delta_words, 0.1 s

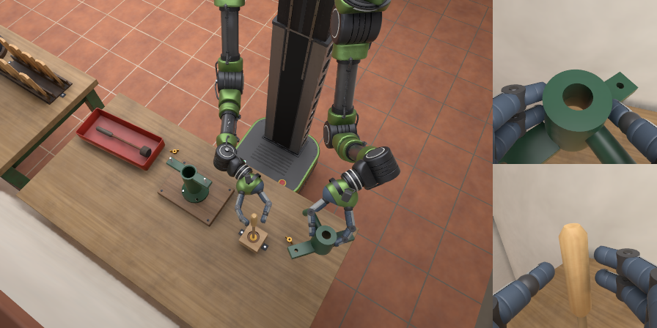R 17 1027 318, 13 9 -99, -99 0 -13, 35, tips 0 -27 146, 12 25 147, -12 25 147. L 199 866 224, -35 38 -85, -92 0 38, 48, tips 0 34 145, 12 -31 145, -12 -32 146. Base. Camera 2101, -1 89 45, 100 1 0

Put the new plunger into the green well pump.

R left 2 up 1 away 4 tipaway 0 close 9t500505500i500494500m500495500 L up 2 away 1 tipaway 0 close 15t500467489i500525492m500528491 B500500500
